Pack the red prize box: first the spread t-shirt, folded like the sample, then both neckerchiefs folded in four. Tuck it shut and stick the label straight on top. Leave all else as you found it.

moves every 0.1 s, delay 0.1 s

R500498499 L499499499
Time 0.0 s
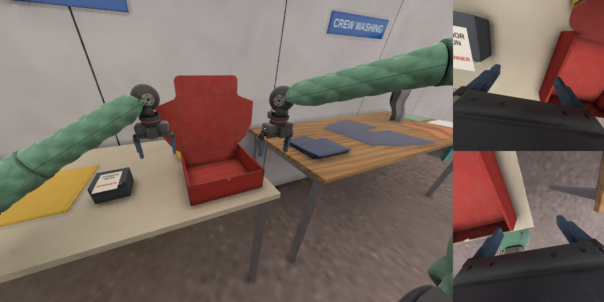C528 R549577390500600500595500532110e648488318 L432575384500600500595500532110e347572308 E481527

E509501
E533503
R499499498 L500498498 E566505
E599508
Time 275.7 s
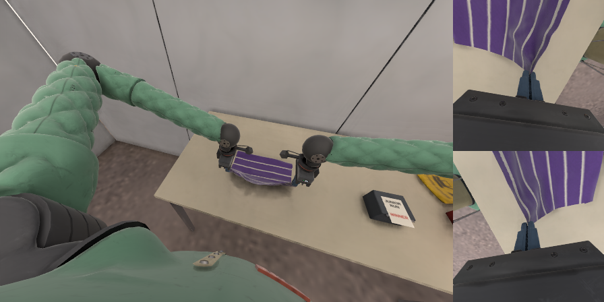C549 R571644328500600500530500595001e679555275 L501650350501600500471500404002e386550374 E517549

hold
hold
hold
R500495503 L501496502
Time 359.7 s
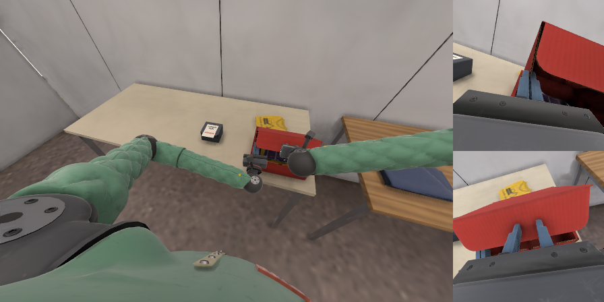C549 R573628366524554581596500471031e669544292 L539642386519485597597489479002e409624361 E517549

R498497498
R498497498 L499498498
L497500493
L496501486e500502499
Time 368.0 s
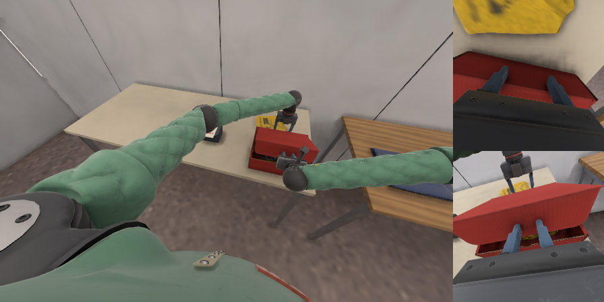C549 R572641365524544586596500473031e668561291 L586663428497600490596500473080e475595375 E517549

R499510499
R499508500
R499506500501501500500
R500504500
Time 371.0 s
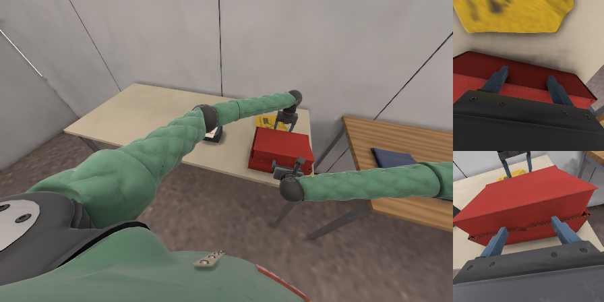C549 R569650357523549584596500473090e669571288 L586662428497599490596500473080e475595375 E517549

R495479500484500504500 L496465503501501500500
R496479500484500504500 L488461503503503499500e492483507
R496481501483500504500 L477462501505506497500e475485510
R497485508483500504500 L465469498506509496500
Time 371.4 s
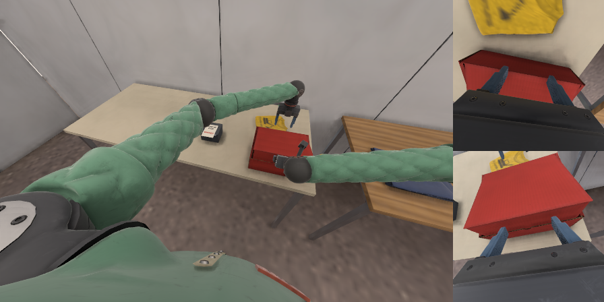C549 R568640357519571568596500473090e670559288 L584648429498600493595500470080e470589378 E517549

R499491514484500504500 L458479495507511496500
R501493517484500505500 L454484495508512495500
R502494517484500505500e495484506 L455485495508512495500
R502494515485500504500e493485509 L454485495508512495500e446498500
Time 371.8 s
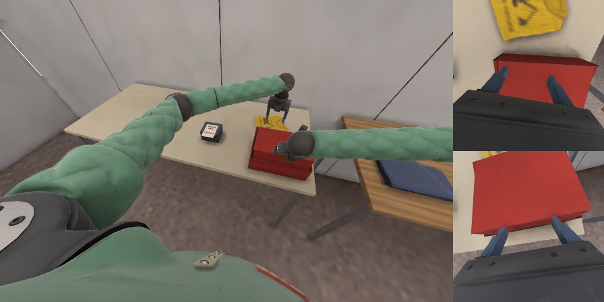C549 R568636363514586548596500473090e670550289 L568638428505600504590498456080e446587381 E517549

R501495512488500503500e493492509 L456485494507512495500e449497497
R501495509491500503500e494496508 L454484494507512496500e448497494
R500496506494500502500 L456486494507512496500e451498492
R499497502497500501500 L474491496504507497500
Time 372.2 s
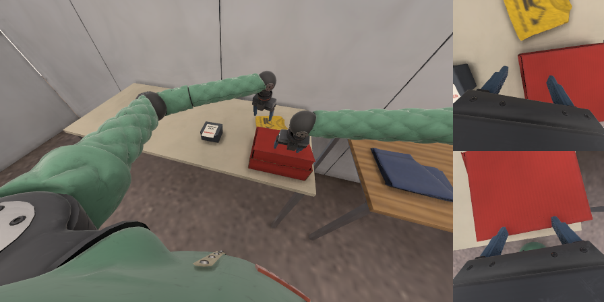C549 R569634369508595531596500473090e669544291 L548632426513598515580498440080e420585380 E517549

L492496498
R501500500
L501499500
hold
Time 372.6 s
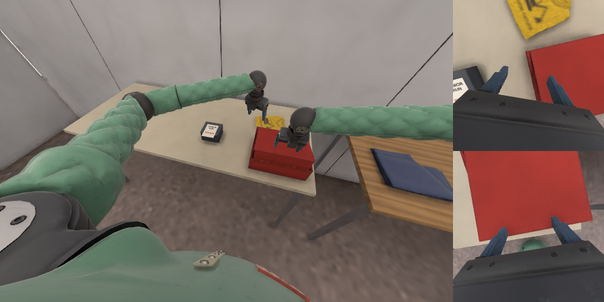C549 R570634370508596529596500474090e669544292 L542630425517597518576498434080e412584379 E517549

hold
R498497498
hold
R499498498
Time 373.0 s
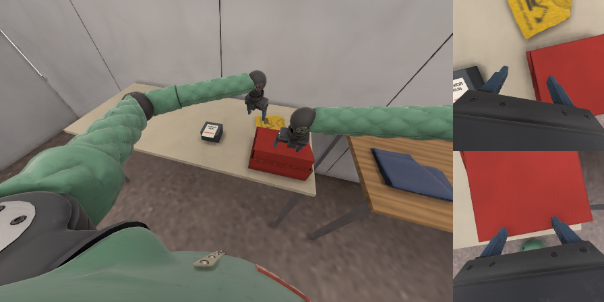C549 R569634370508596529596500474090e668544292 L542630425517597517576498435080e411584378 E517549

hold
hold
hold
R499501499499500500500 L481496495505506500492
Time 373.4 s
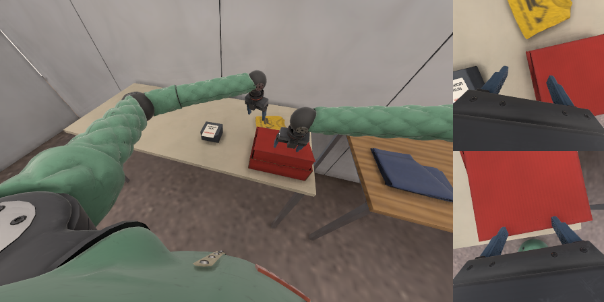C549 R569634369508596529596500473090e668544292 L542630425517597517576498435080e412584378 E517549

R499503500 L464494492510511500500
R498504500498500500500 L461497490511511502500
R498506500497500500500 L465502489511511505492
R500510500497500501500 L470505489511510506500
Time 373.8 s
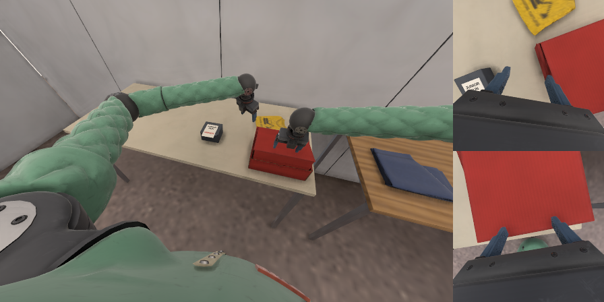C549 R569635370507596527596500473090e668544292 L530629423518595526567508426072e398583375 E517549

R501512501497500501500 L472506489512510507492e478496492
R502511501496500501500 L473506489512510507500e477496491
R501510500496500501500 L472506488512510507492e477497490
R500510499497500501500 L471505488512510507500
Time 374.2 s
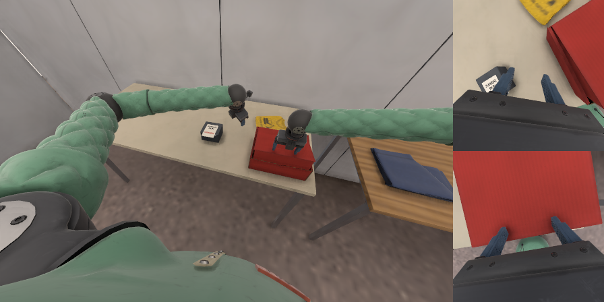C549 R570641371506598521596500474090e667547294 L516632418514589542551530420049e386581370 E517549

R499511499498500501500 L472504488511509506492
R500512499498500500500 L473505488511509506500
R500512498498500500500 L473506489512510507492
R500512498e497507505 L473506488512510507500
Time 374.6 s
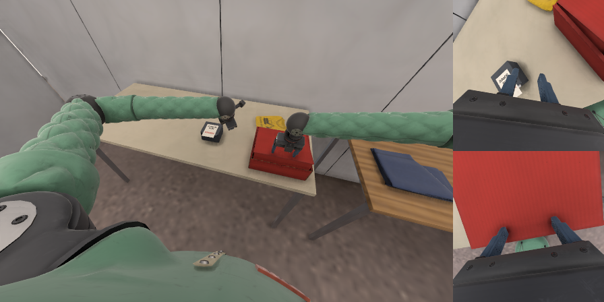C549 R570646371505598517596500474090e667550295 L504635413513582556535549420033e374579364 E517549

R500511499499500501500e496506507 L474505488512510507500
R501511499 L473504488512510507500
R501511498499500500500 L473504488511509506500
R500511498 L474505488512509506500
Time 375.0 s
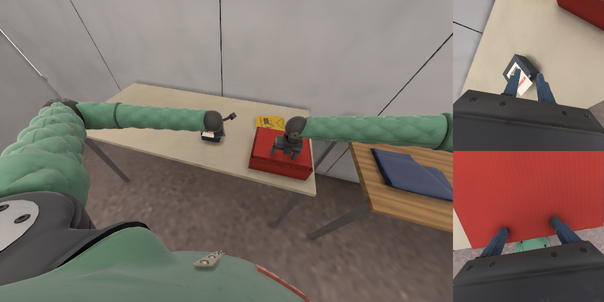C549 R570651370504599515596500474090e666552296 L492637409515572568518566427032e362578356 E517549

R500509498 L474505488512510507497e477497481
R501506499 L474504487512510507500e478496480
R501504499 L474504487512510507500
L474506488512509506500
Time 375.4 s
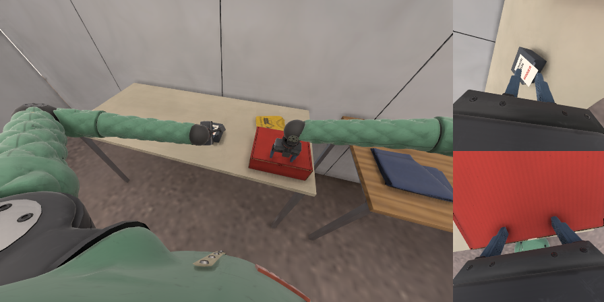C549 R570655370504599515596500474090e666555297 L482639405518562576503577437029e350577346 E517549

L475509488513508505500
L477513491515507503500
L480518492516505501500
L484519495515502498500
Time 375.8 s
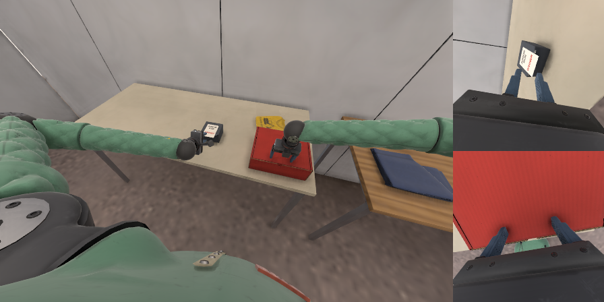C549 R570655371504599515596500474090e666555297 L470645400525545586489589456029e340577335 E517549

L489518497513500497500
L493514497510500497500
L496509497507500498500
L498504498
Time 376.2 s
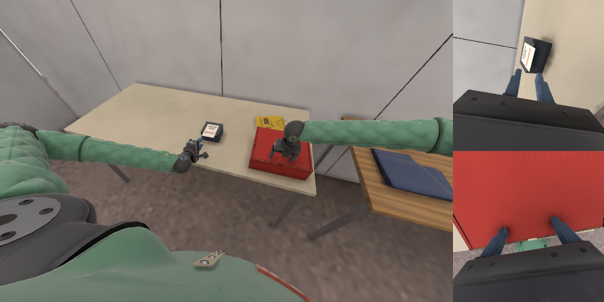C549 R570655371504599515596500474090e666555297 L465652399527530592492595471029e338583330 E517549

hold
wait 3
L501498499
L502498499
Le504499506
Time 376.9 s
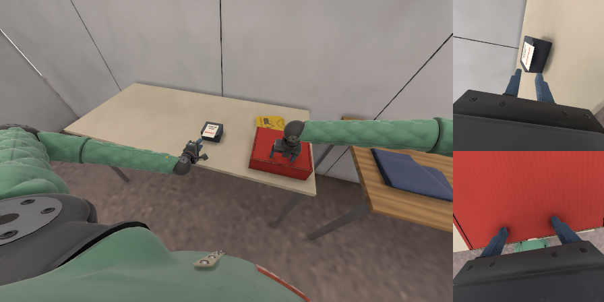C549 R570656371504599515596500474090e666555297 L465654399527527592493596474029e338584330 E517549

hold
hold
hold
R501494499500501500492 L501499500501500500500
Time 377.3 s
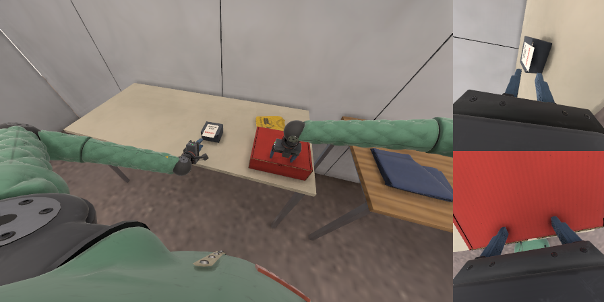C549 R570656371504599515596500474090e666555297 L465654399527527592493596474029e338584331 E517549

R501488500 L502501503503500499500
R501482502500500500500 L503502506504500499500
R502477504499499500492 L503504507505499499500
R504473510e498486503 L504505509506499498500
